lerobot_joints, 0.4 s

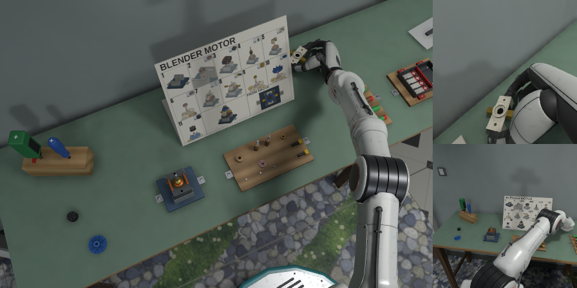R joints 37 72 54 -73 -17 135, 864 -466 824, 69 31 -66, 41 -91 0, 50, tips 21 16 177, 22 111 175, 9 62 91, -14 59 81, -31 59 73. Torso joints 527. Base. Camera 299 199 1928, 34 -20 -92, -49 -87 0
{"j1.pos": 37.4, "j2.pos": 71.7, "j3.pos": 54.1, "j4.pos": -73.4, "j5.pos": -16.6, "j6.pos": 135.0, "grip.pos": 36, "thumb_x.pos": 20.8, "thumb_y.pos": 15.6, "thumb_z.pos": 176.7, "index_x.pos": 21.7, "index_y.pos": 111.3, "index_z.pos": 174.9, "middle_x.pos": 9.0, "middle_y.pos": 62.0, "middle_z.pos": 90.8, "ring_x.pos": -13.8, "ring_y.pos": 58.6, "ring_z.pos": 80.7, "little_x.pos": -30.7, "little_y.pos": 58.8, "little_z.pos": 73.5, "t1.pos": 526.6, "forward.pos": 0.0, "left.pos": 0.0, "turn_left.pos": 0.0}

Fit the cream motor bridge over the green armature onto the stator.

{"j1.pos": 37.4, "j2.pos": 71.0, "j3.pos": 54.5, "j4.pos": -74.4, "j5.pos": -16.6, "j6.pos": 136.0, "grip.pos": 26, "thumb_x.pos": 21.7, "thumb_y.pos": 32.0, "thumb_z.pos": 175.6, "index_x.pos": 22.6, "index_y.pos": 96.4, "index_z.pos": 172.4, "middle_x.pos": 8.9, "middle_y.pos": 64.0, "middle_z.pos": 88.8, "ring_x.pos": -14.8, "ring_y.pos": 60.6, "ring_z.pos": 79.8, "little_x.pos": -30.7, "little_y.pos": 59.8, "little_z.pos": 72.5, "t1.pos": 526.8, "forward.pos": 0.0, "left.pos": -0.1, "turn_left.pos": 0.0}
